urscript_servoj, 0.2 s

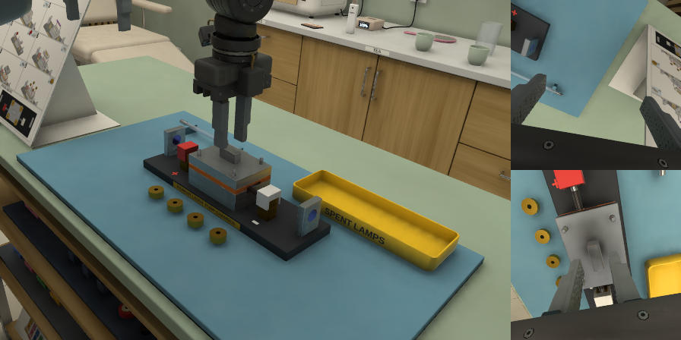R joints 113 22 -123 86 -67 23 -102, 591 -228 972, 0 1 -100, 96 -26 0, 30. L joints 121 -7 -128 54 -76 48 147, 626 70 1098, 0 0 -100, 0 100 0, 110. Torso joints 714. Camera 50 -554 1258, 78 40 -48, 49 -87 7
servoj([1.9652, 0.3828, -2.1412, 1.5003, -1.1752, 0.3945, -1.7843]) # right
rq_move(185) # right
servoj([2.1063, -0.1205, -2.2282, 0.9393, -1.3193, 0.8442, 2.5572]) # left
rq_move(0) # left
set_torso([0.714])

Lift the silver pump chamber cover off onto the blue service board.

servoj([1.9546, 0.3823, -2.1426, 1.5010, -1.1685, 0.3839, -1.7829]) # right
